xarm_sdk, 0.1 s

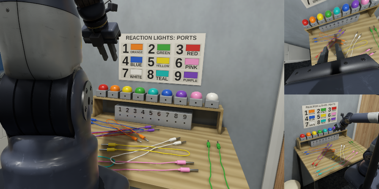R 434 82 1173, 67 1 -75, 1 -100 0, 26. Base. Camera -175 -219 1175, 94 28 -20, 29 -96 3
arm.set_servo_cartesian([434.1, 82.3, 1172.9, -179.6, -41.8, 0.2])
arm.set_gripper_position(198)
base.move(0.0, 0.0, 0.0)

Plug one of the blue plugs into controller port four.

arm.set_servo_cartesian([434.0, 82.9, 1160.7, -179.7, -41.8, 0.2])
base.move(0.0, -0.1, 0.0)
